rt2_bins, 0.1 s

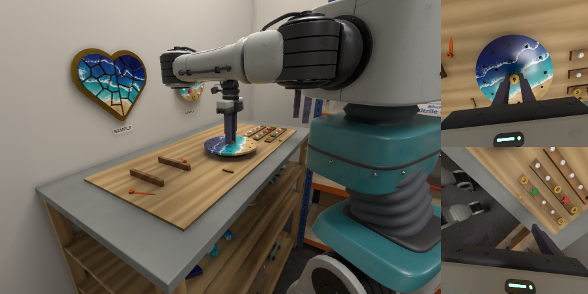R 449 -223 121, 0 1 -100, 89 -45 0, 99. L 508 102 58, 0 0 -100, 46 -89 0, 25. Base. Camera -206 527 334, 83 -44 -35, -47 -88 -2

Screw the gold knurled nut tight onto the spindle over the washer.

0 128 128 128 128 128 128 58 128 128 128 128 128 85 255 128 128 128
